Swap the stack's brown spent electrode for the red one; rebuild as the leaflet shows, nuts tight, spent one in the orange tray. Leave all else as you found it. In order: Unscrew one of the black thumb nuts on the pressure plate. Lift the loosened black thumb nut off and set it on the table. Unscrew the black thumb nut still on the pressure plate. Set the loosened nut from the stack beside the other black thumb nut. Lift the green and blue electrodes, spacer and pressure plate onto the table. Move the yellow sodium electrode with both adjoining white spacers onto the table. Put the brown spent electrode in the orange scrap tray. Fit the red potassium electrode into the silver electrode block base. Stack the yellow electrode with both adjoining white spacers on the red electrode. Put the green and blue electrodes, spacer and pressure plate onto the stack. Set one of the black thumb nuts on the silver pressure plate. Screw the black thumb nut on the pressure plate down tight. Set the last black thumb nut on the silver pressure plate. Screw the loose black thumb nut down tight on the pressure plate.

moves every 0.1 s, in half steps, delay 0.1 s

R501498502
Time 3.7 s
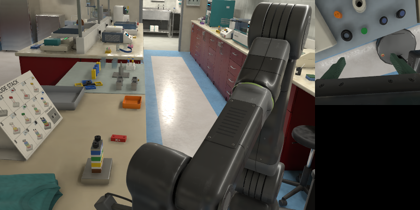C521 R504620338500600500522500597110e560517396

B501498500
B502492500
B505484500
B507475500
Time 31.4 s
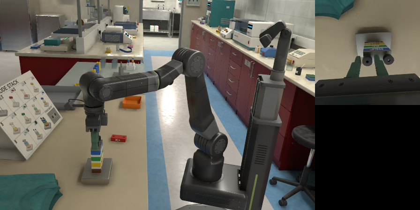C521 R450634481500600500513500599032e533562520

R503500501500616500500
R501500502500616500500
R501498502498616501500
R501498502498618501500
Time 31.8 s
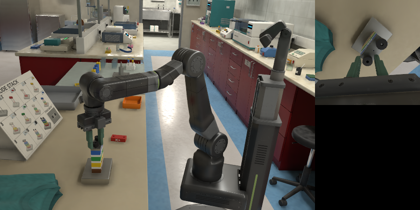C521 R450635481500600500585500553032e533562520

R503498501500618500500
R503498501500616500500
R503498501500616500500
R501498502498608501500
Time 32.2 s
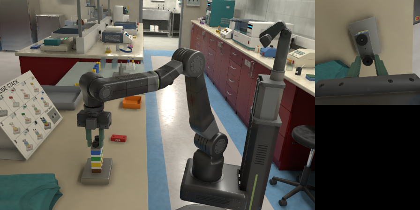C521 R450635481500600500595500468032e533562520

R501498502500568500500
R503498501500524500500
hold
hold
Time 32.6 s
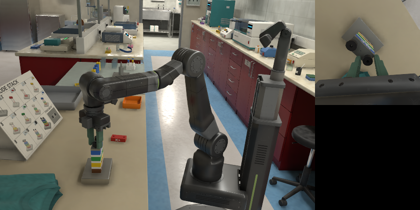C521 R450635480500600500581500441032e533562520

R501498502500500500487
hold
hold
hold
hold
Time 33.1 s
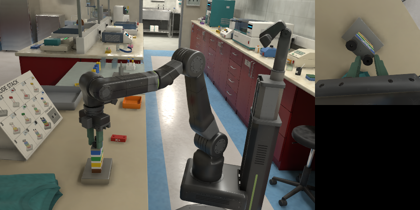C521 R450634480500600500581500441026e533562520

hold
R501498502500492500500
R501498502500452500495
R501498502500408500500
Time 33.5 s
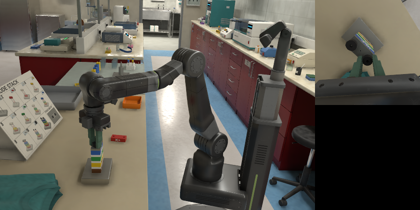C521 R450634480500600500585500447023e533562520

R501498502500386500500
R501498502498382501500
R501498502498384501500
R501498502500384500500
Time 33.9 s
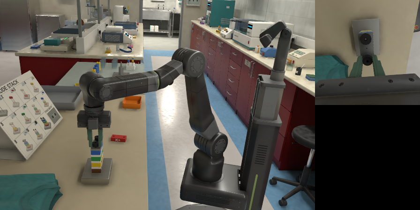C521 R450634480500600500596500528023e533562520

R501498502501382502500
R501498502501382502500
R501498502500384500500
R499498503500384500500
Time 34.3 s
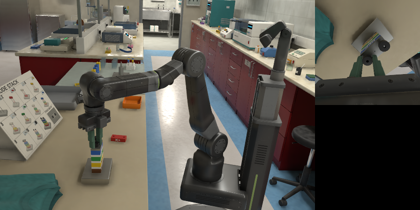C521 R450634480500600500540500592023e533562520

R499498503500382500500
R499498503500382500500
R501498502501384502500
R501498502499384503500
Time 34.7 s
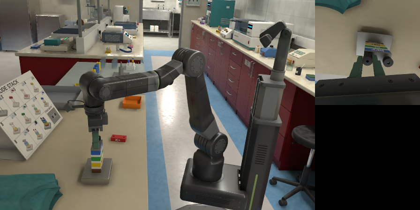C521 R450634481500600500454500589023e533562520

R501498502500382500500
R501498502500382500500
R501498502500384500500
R501498502500384500500
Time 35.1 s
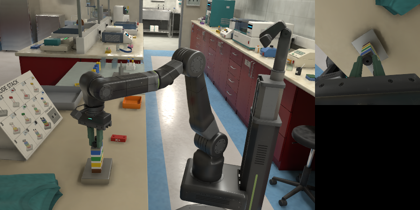C521 R450634481500600500402500521023e533562520

R501498502500382500500
R501498502500382500500
R501498502500384500500
R501498502500384500500
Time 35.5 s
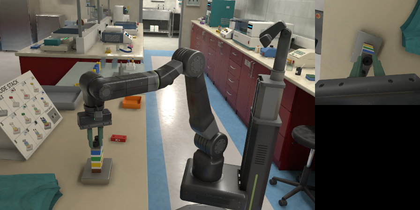C521 R450634481500600500422500438023e533562520

R501498502500382500500
R501498502500382500500
R501498502500384500500
R501498502500392500500
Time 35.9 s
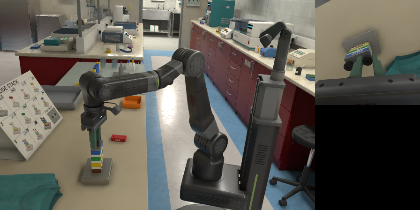C521 R450634480500600500498500400023e533562520

R501498502500432500500
R501498502500476500500
hold
hold
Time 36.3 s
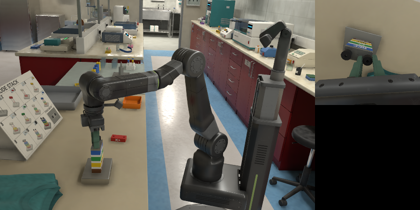C521 R450634480500600500538500408023e533562520

R501498502500500500510
R501498502500500500509
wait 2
R503498501500508500500
R503498501500548500500
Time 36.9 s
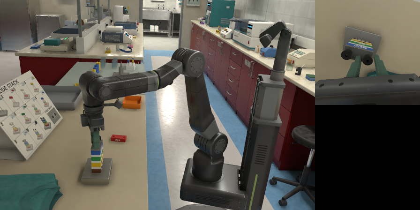C521 R450634481500600500538500407032e533562520

R503498501500592500500
R501500502501612502500
R501500502501616502500
R503498501500618500500
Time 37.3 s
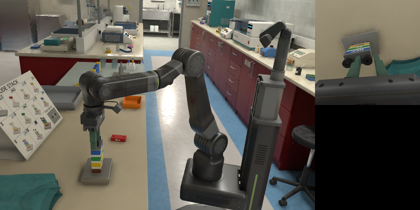C521 R450634481500600500471500404032e533562520

R503498503498618501500
R503498501500616500500
R501498502500616500500
R501500502500618500500
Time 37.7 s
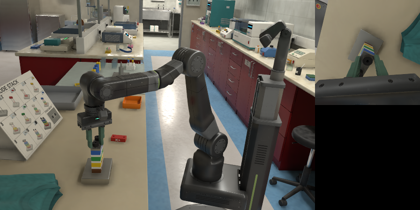C521 R450634480500600500408500461032e533562520

R503498503500618500500
R503498501500616500500
R500498500498616501500
R501498502498618501500
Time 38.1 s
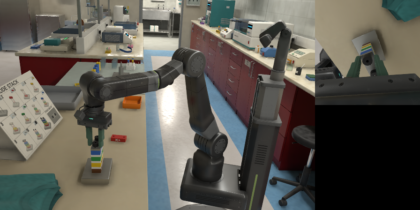C521 R450634481500600500412500547032e533562520

R503498503500618500500
R503498501499616498500
R500498500500616500500
R501498502500616500500
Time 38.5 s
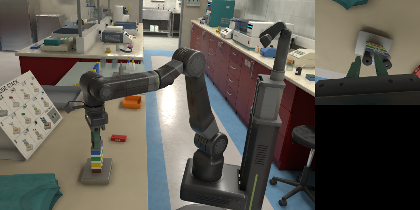C521 R450634481500600500480500598032e533562520

R503500501498616501500
R503500503498618501500
R503498501500618500500
R501498502500616500500
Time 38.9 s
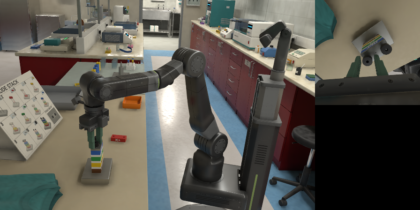C521 R450634481500600500563500577032e533562520

R501498502500616500500
R501498502500618500500
R503498501498618501500
R503498501498616501500
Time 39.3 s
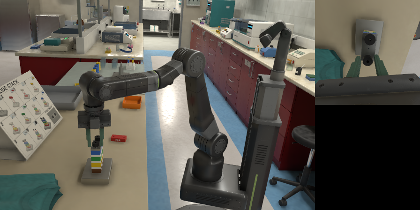C521 R450634481500600500600500500032e533562520

R503498501500608500500
R501500502500568500500
R501498502500524500500
hold
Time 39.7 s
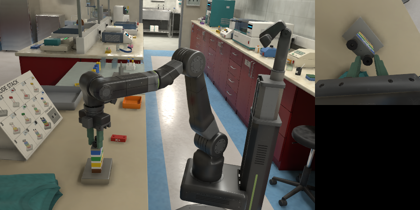C521 R450634481500600500581500441032e533562520

hold
R503500501500500500487
hold
hold
hold
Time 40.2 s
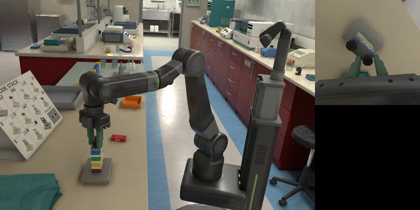C521 R450634481500600500581500441023e533562520

hold
R501498502
R501498502500492500495
R501498502500450500500
R501498502500406500500
